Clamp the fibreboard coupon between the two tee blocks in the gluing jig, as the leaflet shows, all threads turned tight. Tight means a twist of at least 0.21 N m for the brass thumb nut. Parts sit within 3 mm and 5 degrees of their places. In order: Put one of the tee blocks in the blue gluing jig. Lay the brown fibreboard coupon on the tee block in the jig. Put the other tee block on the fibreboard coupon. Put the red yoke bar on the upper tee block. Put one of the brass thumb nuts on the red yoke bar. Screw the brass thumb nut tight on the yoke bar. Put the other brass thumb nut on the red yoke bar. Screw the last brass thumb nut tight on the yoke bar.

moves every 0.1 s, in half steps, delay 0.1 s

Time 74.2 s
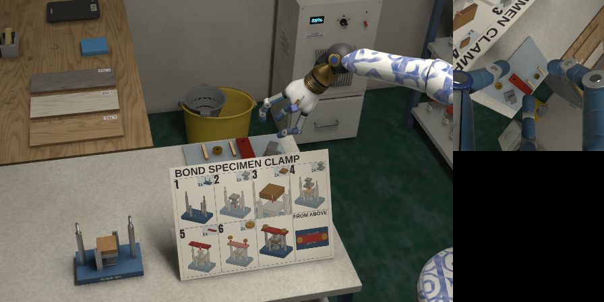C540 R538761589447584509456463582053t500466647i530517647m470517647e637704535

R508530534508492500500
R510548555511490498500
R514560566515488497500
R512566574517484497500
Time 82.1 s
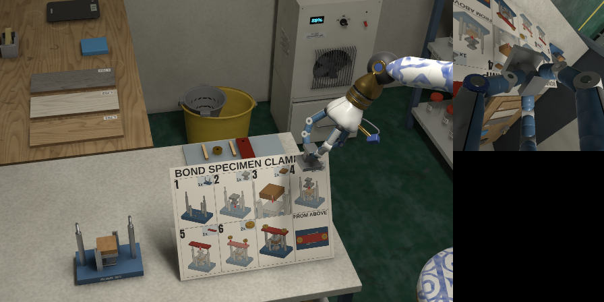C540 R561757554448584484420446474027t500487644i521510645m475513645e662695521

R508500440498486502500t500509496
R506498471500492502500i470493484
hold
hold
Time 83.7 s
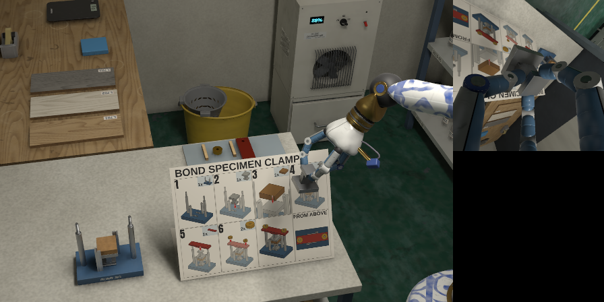C540 R556757537446583488419444481027t500487644i521510645m475513645e654695495

Rt501507497 B523563438
B523565436
Ri469494484 B524566435
Rt501507497 B524566436
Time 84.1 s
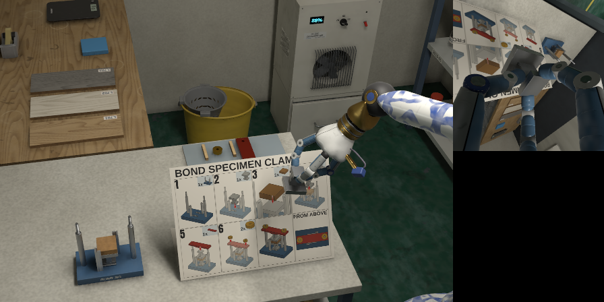C540 R550757534444583498417444496027t500487645i521510645m475513645e639695476

R500498502t501507497i469495484m530492484 B523565437
Rt501507497 B522562438
Rt501507497 B522559441
Rt501506497i470495484 B520556445
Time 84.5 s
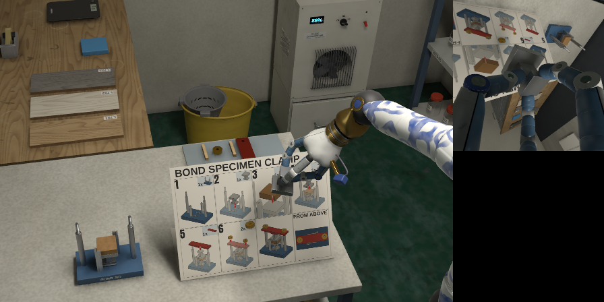C540 R543757533445583508418444511027t500487645i521511646m475513645e619695459

Rt501506497 B518552450
Rt501506497 B516546455
Rt501506497 B513539462
Rt501506497 B510532468
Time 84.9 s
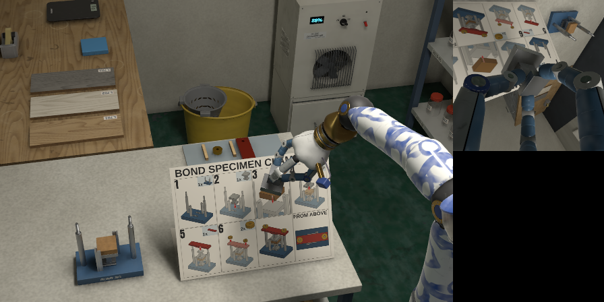C540 R537757533447583516420444523027t500487645i521511646m475513645e602695449

Rt501506497 B508525475
Rt501506497m530493484 B506518483
Rt501505497i469495484 B503510491
Rt501505497 B503506497
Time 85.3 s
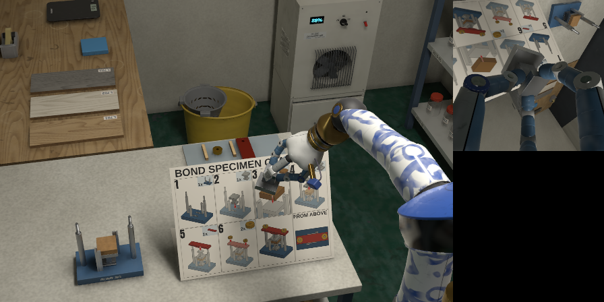C540 R534757534448583520422444528027t500487645i521511646m475513645e592695445

Rt501505498 B507511500
Rt501505498i469496484 B514523501
Rt501505498 B521535500
Rt501505498 B526543500
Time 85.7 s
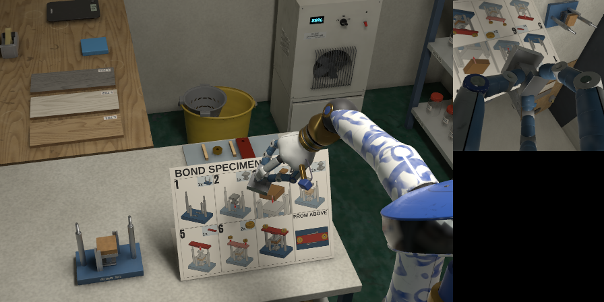C540 R527757533448583520422444528027t500487645i521511646m475513645e586695443

Rt501505498 B530549500
Rt501505498 B532552501
Rt501505498 B532553500
Rt501505498 B529549500
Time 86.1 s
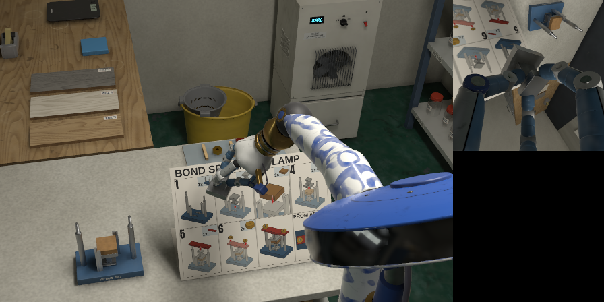C540 R503757528448583520422444528027t500487645i521511646m475513645e563695440

Rt501505498 B525542500
Rt501505498 B520533500
Rt501505498 B513522500
Rt501505498
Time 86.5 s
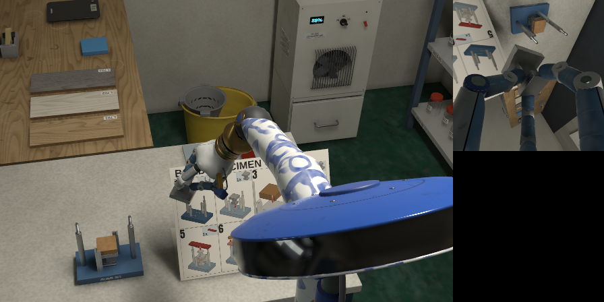C540 R484757525448583520422445528027t500487645i521511646m475513645e543695436

R506496499500500502500t501505498
Rt501505497
Rt501505497
Rt501505498
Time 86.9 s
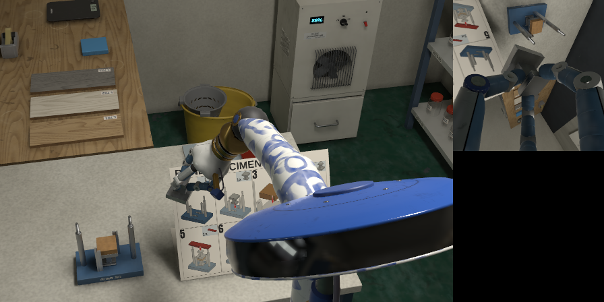C540 R483757525448583519422444528027t500487645i521511646m475513645e540695436

Rt501505498
Rt501505498
Rt501505498
Rt501505498
Rt501505498
Rt501505498
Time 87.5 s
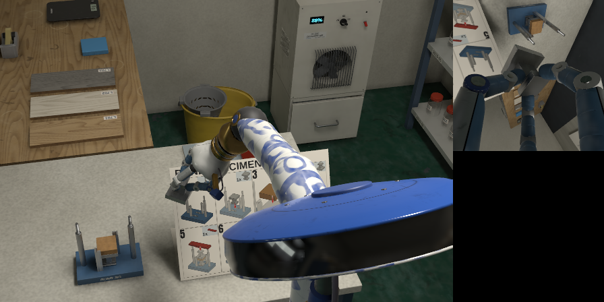C540 R483757525448583519422444528027t500487645i521511646m475513645e540695436

R489502502498506500500t501505498
R471512504494516497500t501505498
R448524506491528494500t501505498
R429534511489540492500t501505498
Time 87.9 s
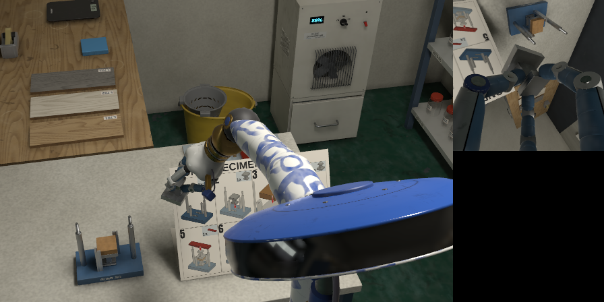C540 R479759526451585521423447536027t500487645i521511646m475513645e540695437

R418538513490546490500t501505498
R412540511491548492500t501505497
R410540511493550495500t501505497
R410542511495552495500t501504498i469495483
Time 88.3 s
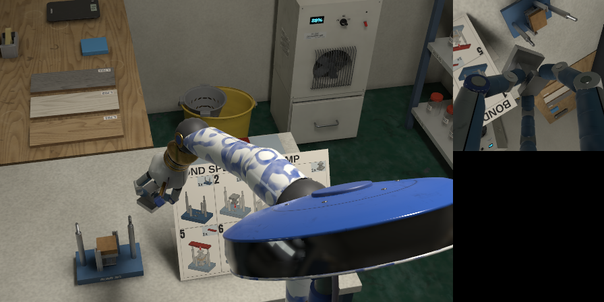C540 R463768529466589529436455563027t500487645i521511646m475513645e536696447

R412546513497552495500t501504498
R412550513501552496500t501504498
R414558512503550496500t501504498
R420572511504546499500t501504498
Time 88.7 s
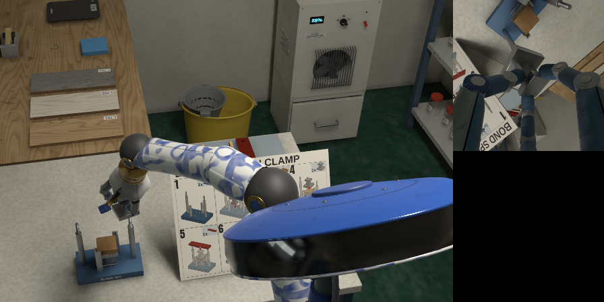C540 R445778532482591538462459583027t500487645i521511646m475513645e523702461

R437586508506538499500t501504498
R456594506506526499500t501504498
R475584503504516501500t501504498
R489564502t501504498
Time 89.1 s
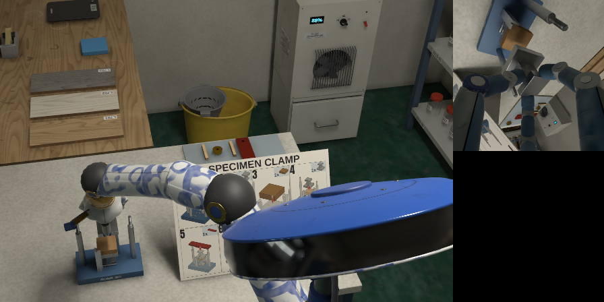C540 R433796534494590543482456588027t500487645i521511646m475513645e505712467

R500538500502502500500t501504498
R502514498t501504498
Rt501504498
Rt501504498
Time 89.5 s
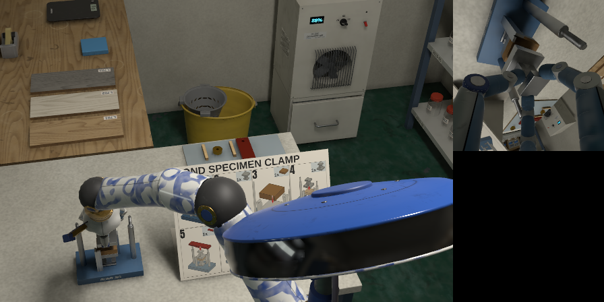C540 R433804534494590544484456588027t500487645i521511646m475513645e501715469

Rt501504498
Rt501504498
Rt501504498
Rt501504498
Rt501504498
Rt501504498
Rt501504498
Rt501504498
R497502506t501504498
R493512515502498498500t501504498
R493516517t501504498
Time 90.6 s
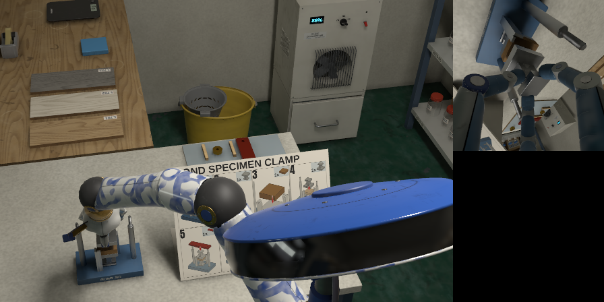C540 R432804535494590544484456588027t500487644i521511646m475513645e501716469

R497514507t501504498
R500510500t501504498
R502512498t501504498
R500512500t501504498
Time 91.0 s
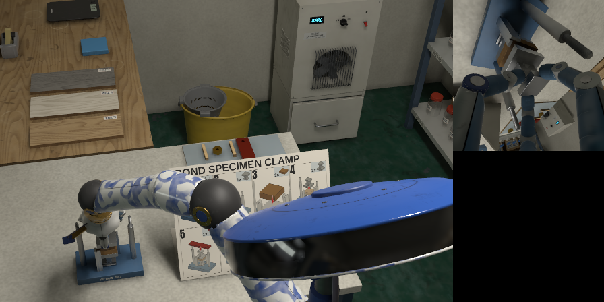C540 R432808537494589545483455588027t500487644i521511646m475513645e499718470

R500512500t501504498
R500506498t501504498
Rt501504499
Rt501504499
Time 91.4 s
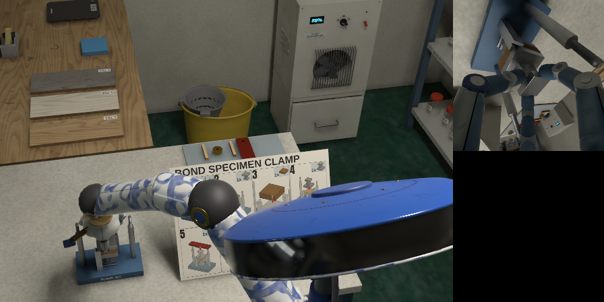C540 R432810537494589545483455588027t500487644i521511646m475513645e498719471

Rt501504498
Rt501504499i471493484m529491485
R500502500t500502499i486496494m514495494
Rt500499500i499500500m500500501
Ri501501500m500501500
Rt500498500i501501500m499501500
Rt500497500i501501499m499501499
Rt500496500i502502500m498502500
Rt500485501i508506500m492506500
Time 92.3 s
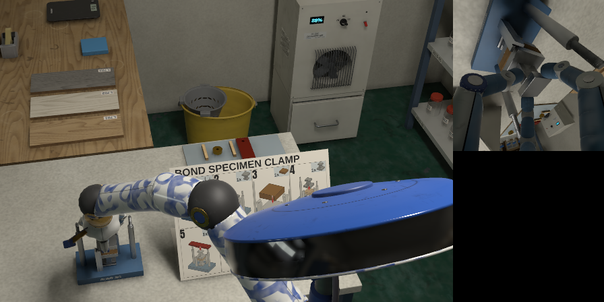C540 R432810537494589545483455588033t500484645i523512646m472514646e498719471

Rt500484502i508506501m492506501
Ri505503501m495504501
Rt500494501i501500501m500501501
Rm502499500
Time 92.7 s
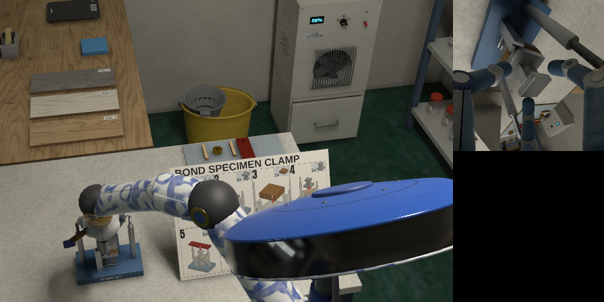C540 R432810537494589545483455588056t500468647i530517647m465520647e498719471

Rm503498500
Rm504498500
Rm504498500
hold
R503496496
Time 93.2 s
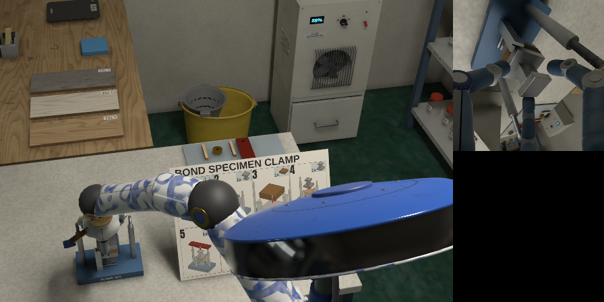C540 R432810537494589545483455588053t500466647i530517647m470518647e498719471

R506494489
R506478489
R503452494
R504426501500504502500
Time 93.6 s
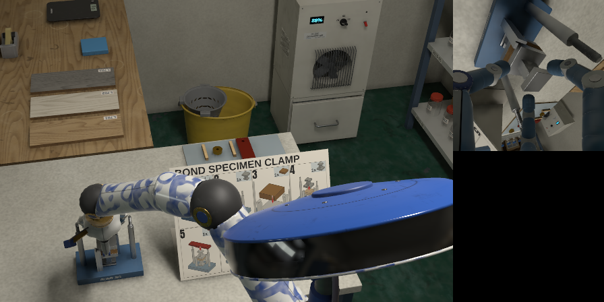C540 R433807535494589545483455588052t500466647i530517647m471517647e499717469

R509406506501508504500
R520400514500518510500t500494500i505503500m495503500
R534404525501530516500t500489500i509506500m490505500
R544416535500540522500t500488500i511507500m489506500
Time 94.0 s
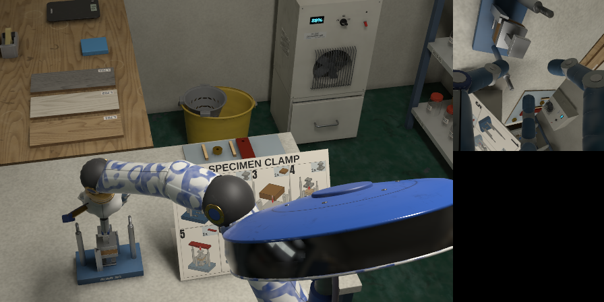C540 R435788537493589546494454588058t500463647i532518647m468519647e504712466

R549430540501544527500
R551442542501546529500
R551450541500546531500
R551454541500546531500
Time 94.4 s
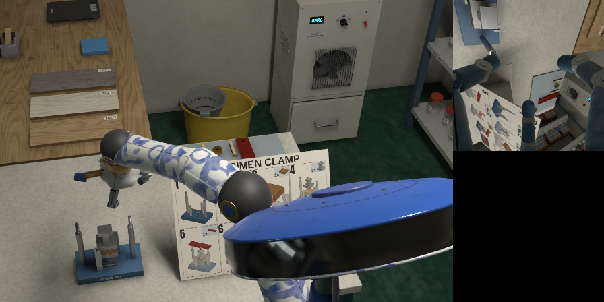C540 R445774545491587549531456584078t500453647i541524647m459523647e512707464

R553456541500546531500
R553456541498546530500
R551458541499544528500
R540464534499536524500
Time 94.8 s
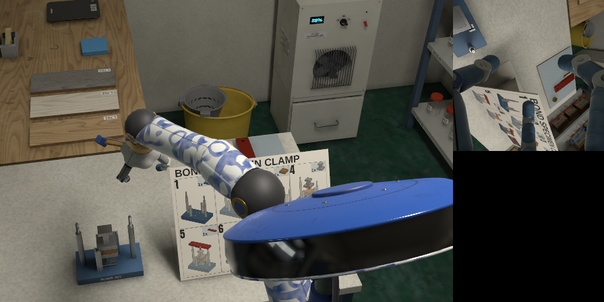C540 R456765554489585551566468568079t500453647i541524647m459524647e517704462

R530474524500526518500
R518486514500516510500
R509494506
Re507500503
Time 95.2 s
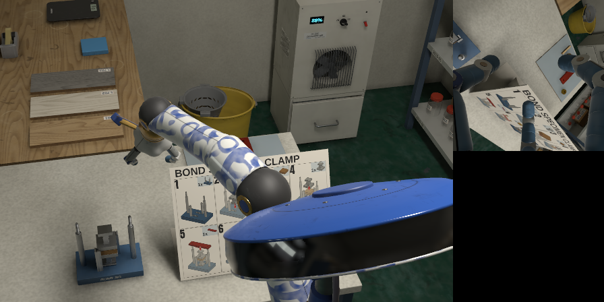C540 R462760559488584553580476556079t500453647i541524647m459524647e520703462

hold
hold
hold
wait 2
B498497501
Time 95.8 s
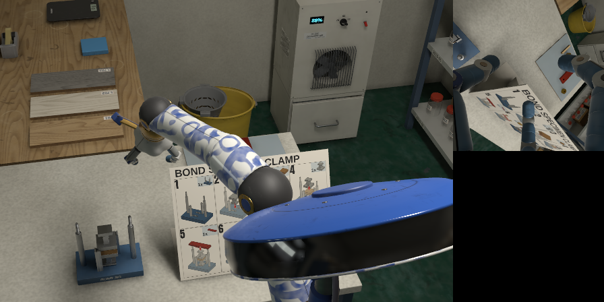C540 R462760559489584553579476556079t500453647i541524647m459524647e520703462

B496493503
R502498500500500502500 B492488504
B489484506
B486479508
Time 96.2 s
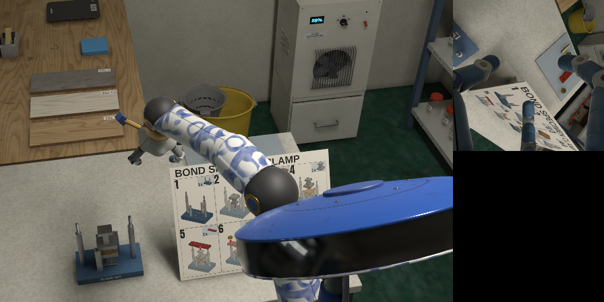C540 R465760559488584553579476556079t500453647i541524647m459524647e523703463

B484475509
B481471510
B479467512
B477464514
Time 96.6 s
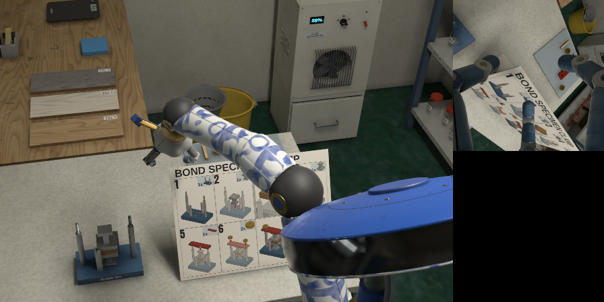C540 R474760558486584553578476558079t500453647i541524647m459524647e534703464

B475461514
B473458515
B472456516
B471455516
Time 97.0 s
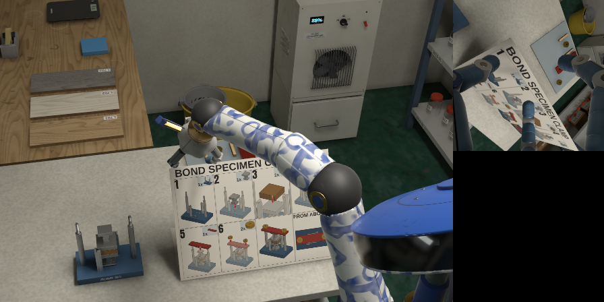C540 R488760557484584552575476562079t500453647i541524647m459524647e552703466

B470454517
B470453517
B470453517
B471454517
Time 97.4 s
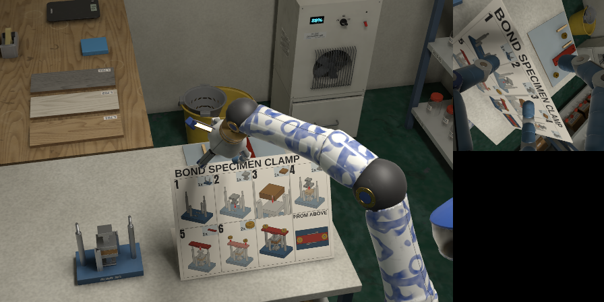C540 R504760557481584551572476565079t500453647i541524647m459524647e572703469

B471455516
B472457515
B473459515
B476462514
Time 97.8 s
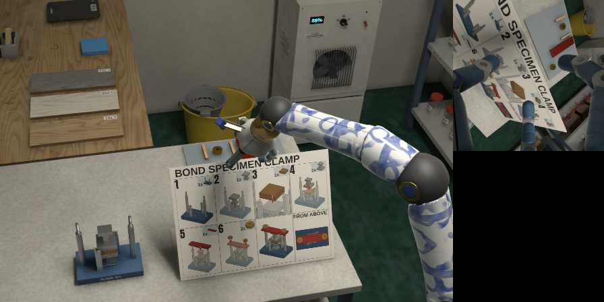C540 R520760558479584550569476569079t500453647i541524647m459524647e592703473

B477464513
B479468512
B481472511
B485476509
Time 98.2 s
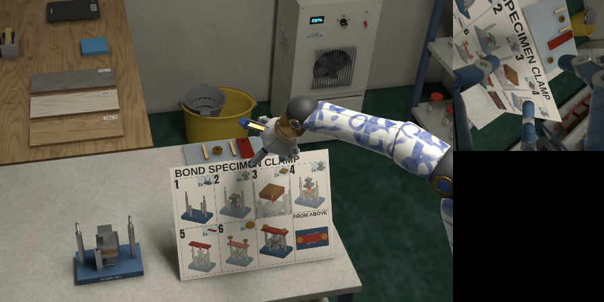C540 R532760559477584549566476571079t500453647i541524647m459524647e608703477

B487480507
B490484505
B493489504
B496494502
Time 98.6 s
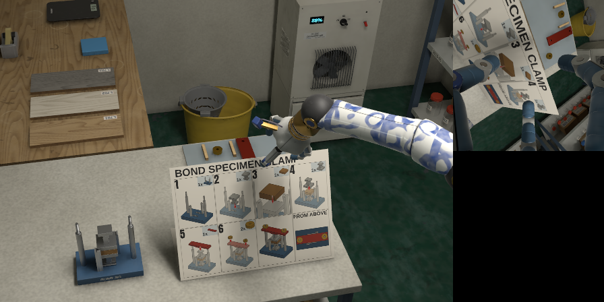C540 R538760560476584549565476572079t500453647i541524647m459524647e617703480

B499497502
B502493505
B504485510
B506475516
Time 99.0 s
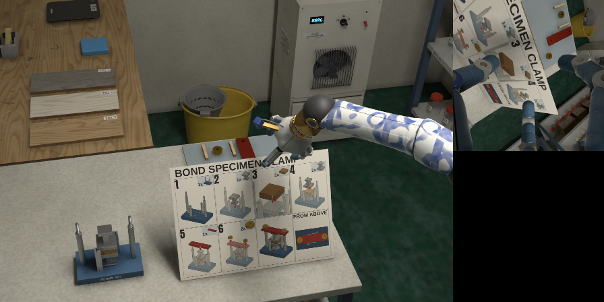C540 R538760561475584549564476573079t500453647i541524647m459524647e618703481

B509467521
B511460526
B512453531
B514447535
